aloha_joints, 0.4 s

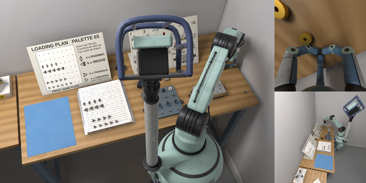R joints 48 53 73 7 49 16, 397 -462 -3, 0 0 -100, 37 -93 0, 11, tips 0 -14 132, 12 7 132, -12 7 132. Torso joints 283. Base. Camera -523 415 1409, 53 -17 -83, -31 -95 -1
[0.833, 0.922, 1.272, 0.127, 0.860, 0.283, 0.08, 0.000, -0.014, 0.132, 0.012, 0.007, 0.132, -0.012, 0.007, 0.132, 0.283, 0.000, 0.000, 0.000]

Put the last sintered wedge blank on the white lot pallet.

[0.834, 0.915, 1.272, 0.126, 0.869, 0.284, 0.00, 0.000, -0.013, 0.131, 0.008, 0.005, 0.130, -0.008, 0.005, 0.130, 0.283, 0.000, 0.000, 0.000]
